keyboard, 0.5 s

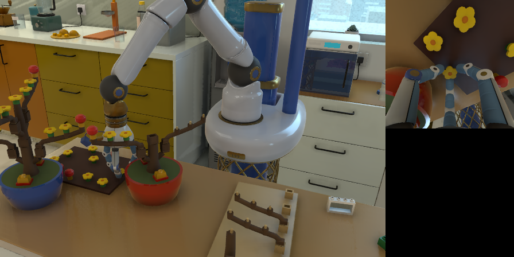R -207 555 896, 0 100 0, 2 0 100, 28, tips 0 -21 147, 20 12 147, -19 11 147. Base. Camera 585, 1 42 91, 100 -1 0

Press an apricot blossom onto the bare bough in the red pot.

> x20 thumb 0 18 -10 index -23 -13 -17 middle 22 -13 -16
